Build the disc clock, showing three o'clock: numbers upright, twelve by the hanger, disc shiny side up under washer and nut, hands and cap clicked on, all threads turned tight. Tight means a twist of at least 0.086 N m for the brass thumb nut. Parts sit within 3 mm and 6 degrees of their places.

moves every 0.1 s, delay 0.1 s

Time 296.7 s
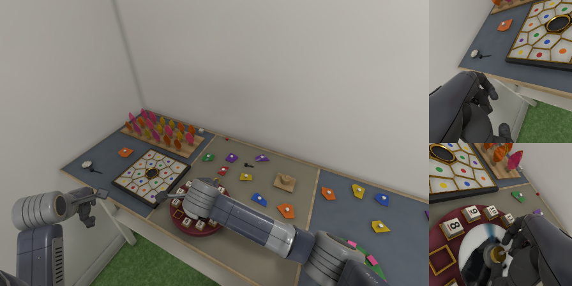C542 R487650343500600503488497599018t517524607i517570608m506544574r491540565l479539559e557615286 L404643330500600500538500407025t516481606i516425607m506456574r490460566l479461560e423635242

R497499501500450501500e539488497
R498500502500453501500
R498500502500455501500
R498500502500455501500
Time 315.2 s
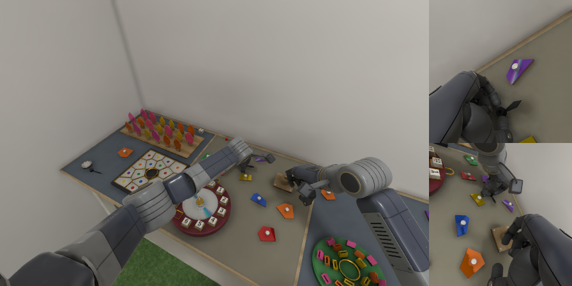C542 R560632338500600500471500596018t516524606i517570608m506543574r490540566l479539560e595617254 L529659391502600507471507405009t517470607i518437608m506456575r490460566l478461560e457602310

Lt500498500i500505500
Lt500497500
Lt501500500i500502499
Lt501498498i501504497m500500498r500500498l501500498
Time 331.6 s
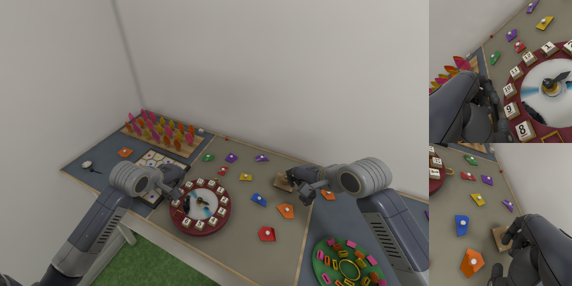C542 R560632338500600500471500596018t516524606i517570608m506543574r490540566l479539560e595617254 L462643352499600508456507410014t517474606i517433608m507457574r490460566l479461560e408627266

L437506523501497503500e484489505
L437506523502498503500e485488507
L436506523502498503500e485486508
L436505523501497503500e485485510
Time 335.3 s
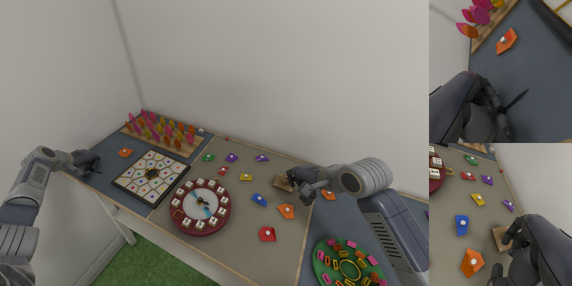C542 R560632338500600500471500596018t516524606i517570608m506543574r490540566l479539560e595617254 L370659386482598513467507406003t518467605i518442607m507457572r490460564l479461558e393603286

Li501507498m500500497r500500497l501500497
Lm500500497r500500497
Li501507497m500500497r500500497l500500498
Lm500500497r500500497l500500498
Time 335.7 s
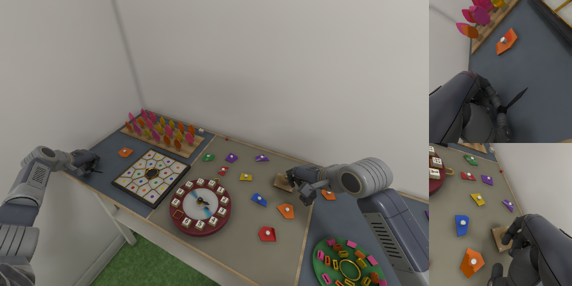C542 R560632338500600500471500596018t516524606i517570608m506543574r490540566l479539560e595617254 L370658387482598513467507406002t518467606i518442608m507457568r490460561l479461555e393603286

hold
Lm500500497r499499498l500499498
L497502503
hold
Lm500499499r500499499l500499499
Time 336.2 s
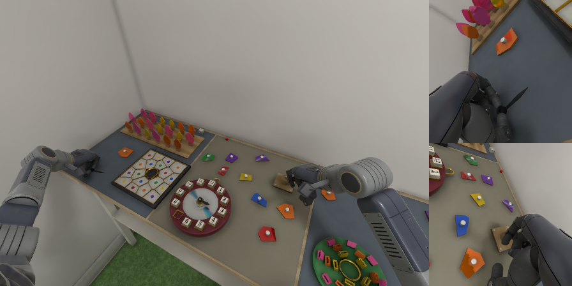C542 R560632338500600500471500596018t516524606i517570608m506543574r490540566l479539560e595617254 L370658387482598513467507406002t518467606i518442608m507457564r490459557l479460552e393603286

hold
hold
L496501502t499498499i501504498m500499499r500498499l500499499
L498498501t499499499m500499501r500499500l501500500
L504494499500498500500m500500502r500499501l501500501
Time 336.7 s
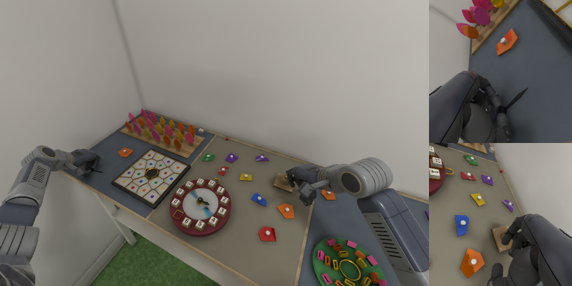C542 R560632338500600500471500596018t516524606i517570608m506543574r490540566l479539560e595617254 L370658387482598513467507406003t518467606i518442608m507455563r490458556l478458551e393603286

L512491495500495500500r500500502
L527490489500490500500m500501502
L540490484500486500500l500501501e499521469
L551491481500483499500t500498499
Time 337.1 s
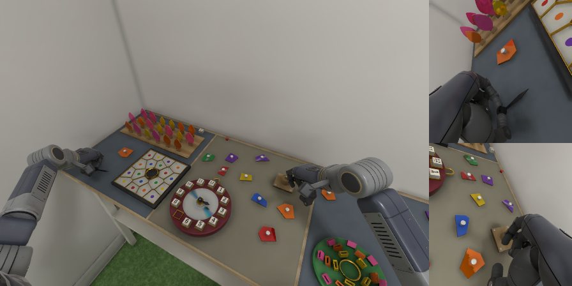C542 R560632338500600500471500596018t516524606i517570608m506543574r490540566l479539560e596617254 L380654383480597511478506403003t518467606i519441608m507456565r490458558l479459552e392607279

L556490480500481499500t500497498i501505497m500499499r500500499l500500499
L558491479500479500500t500496498i501506497m500499498
L557491479500478500500i501507497r499499498
L558492478500479499500t500495497i501507496m500500498l500499499e526515510
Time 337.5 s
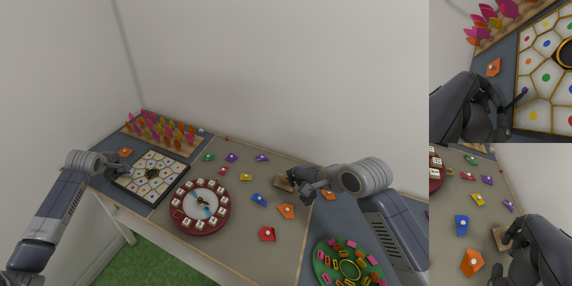C542 R560632338500600500471500596018t516524606i517570608m506543574r490540566l479539560e595617254 L404649373478597505507507400003t518467606i519442608m507455564r490458557l478459552e398618270

L558493478500479499500e526509518
L557494477500478500500e527505526
L558494477499478500500
L558494477499479500500
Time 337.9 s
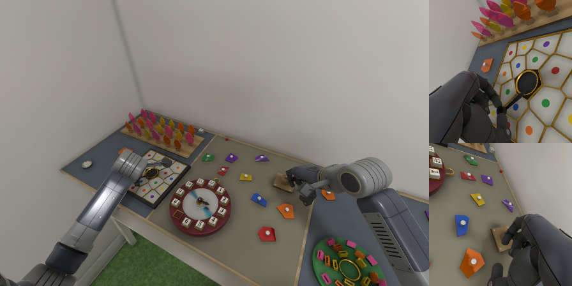C542 R560632338500600500471500596018t516524606i517570608m506543574r490540566l479539560e595617254 L429646364478598499538508408003t518467606i518442608m507455563r489457556l478458551e408624274

L555494478499480500500
L541496483499485500500
L525497489499491500500e522491528
L517499492499494500500
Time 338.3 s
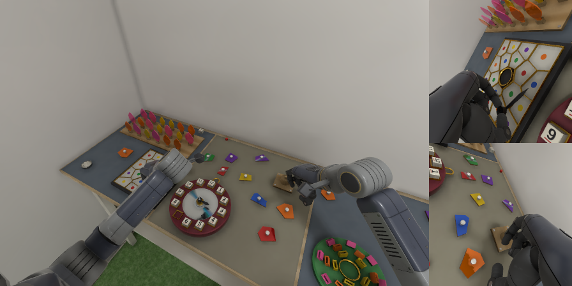C542 R560632338500600500471500596018t516524606i517570608m506543574r490540566l479539560e595617254 L450643356479598494560508420003t518467606i518442608m507455563r489457556l478458551e420624285

L516499493499494500500
L517498494499494499500e536503510
L518498495500494499500e553513497
L517500492499494500500e562516488
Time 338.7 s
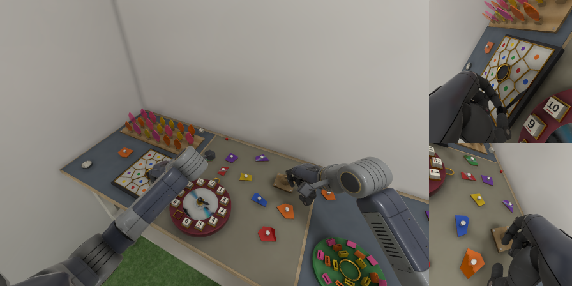C542 R560632338500600500471500596018t516524606i517570608m506543574r490540566l479539560e595617254 L458642353480598491567507426003t518467606i518442608m507455563r489457556l478458551e427624288

L518500490499493500500e563510487
L520500490500492500500e561503489
L522499490500492500500e557497490
L523499490500492500500e553493491
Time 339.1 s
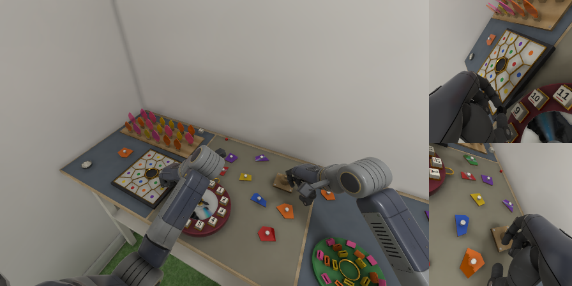C542 R560632338500600500471500596018t516524606i517570608m506543574r490540566l479539560e595617254 L467641349481598489575507434003t518467606i518442608m507455563r489457556l478458551e451630281

L526498489500490500500e554489491
L532499487500488500500e559483488
L533500486500489500500e555479487
L523502489500492500500e539483491
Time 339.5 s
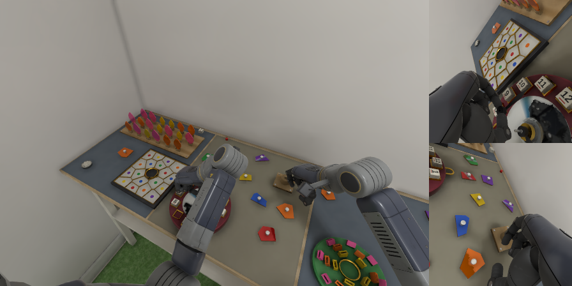C542 R560632338500600500471500596018t516524606i517570608m506543574r490540566l479539560e595617254 L479640344483598486584507447003t518467606i518442608m507455563r489457556l478458551e472627275

L511503493500496500500e523488497
hold
hold
hold
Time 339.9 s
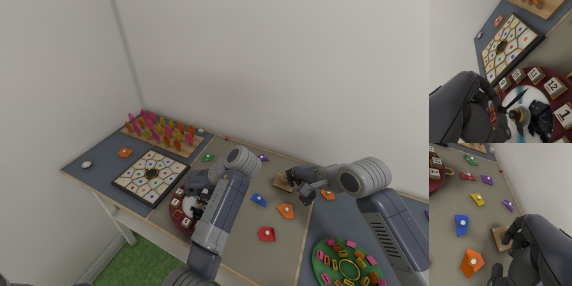C542 R559632338500600500471500596018t516524606i517570608m506543574r490540566l479539560e595617254 L484640342484598485587507452003t518467606i518442608m507455563r489457556l478458551e480624272

hold
L499501499
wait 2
L499500498
hold
L499501499
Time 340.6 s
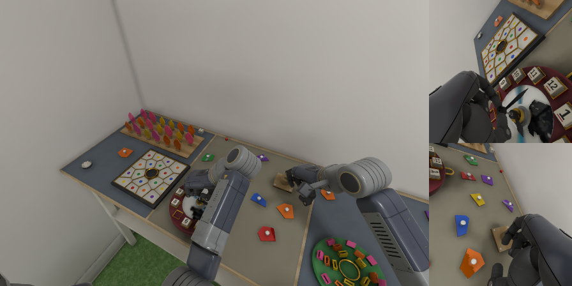C542 R560632338500600500471500596018t516524606i517570608m506543574r490540566l479539560e595617254 L484640342484598485587507451003t518467606i518442608m507455563r489457556l478458551e480624272

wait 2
L498501499
L498501499500501500500e511494498
L498503499500502499500e512494496
L498505499500502499500e510495496
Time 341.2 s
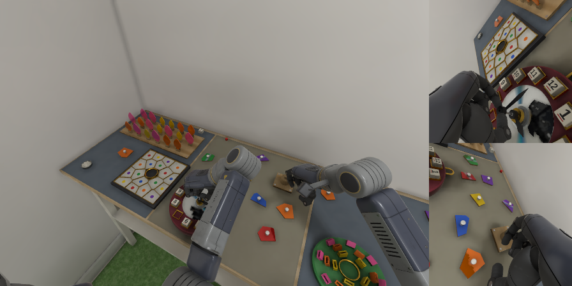C542 R560632338500600500471500596018t516524606i517570608m506543574r490540566l479539560e595617254 L484640342483597485587507451003t518467606i518442608m507455563r489457556l478458551e481624271

L497508498e508496496
L498509499500501500500e509496496
L499509499e510495497
L498509499e510495497
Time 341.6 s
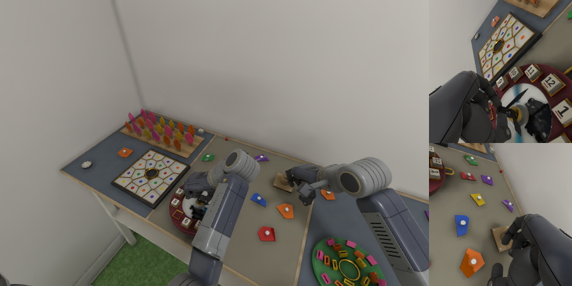C542 R560632338500600500471500596018t516524606i517570608m506543574r490540566l479539560e595617254 L484643342484598486586507449003t518467606i518442607m507455563r489457556l478458551e482624269

L498507500e510494498
Le510493499
L498502499
hold
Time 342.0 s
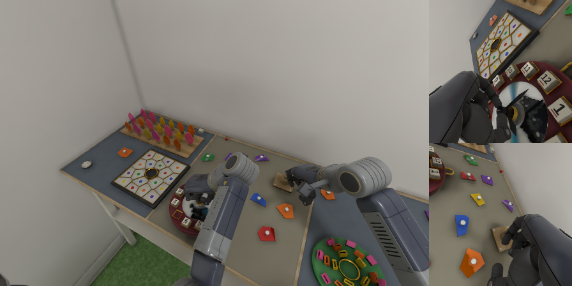C542 R559632338500600500471500596018t516524606i517570608m506543574r490540566l479539560e595617254 L484645342484598486586507449003t517467606i518442607m507455563r489457556l478458551e483624267

hold
L498501500500501500500
L498501500500502500500
hold
